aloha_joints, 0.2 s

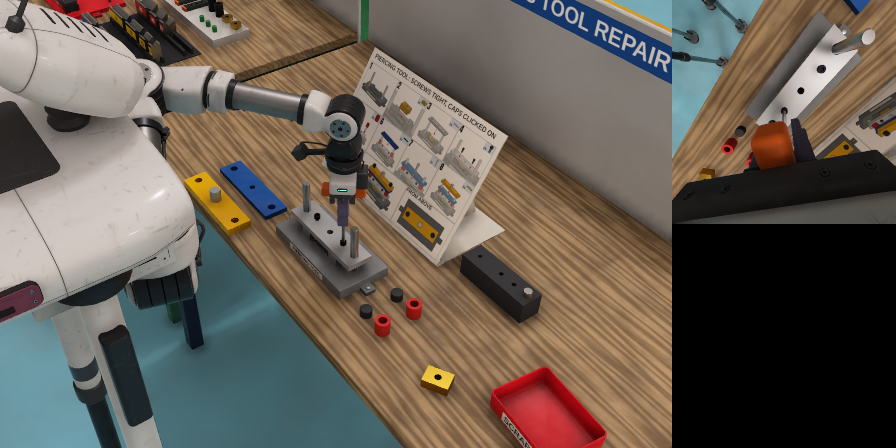R joints -73 107 87 121 74 84 -9, 641 81 141, -1 1 -100, 61 79 0, 21. Torso joints 665. Base. Camera -26 -871 1140, 42 62 -66, 82 -57 -1
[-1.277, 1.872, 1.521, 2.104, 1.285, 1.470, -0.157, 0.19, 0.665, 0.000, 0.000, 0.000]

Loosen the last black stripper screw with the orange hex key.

[-1.279, 1.894, 1.537, 2.101, 1.265, 1.438, -0.666, 0.00, 0.664, 0.000, 0.000, 0.000]
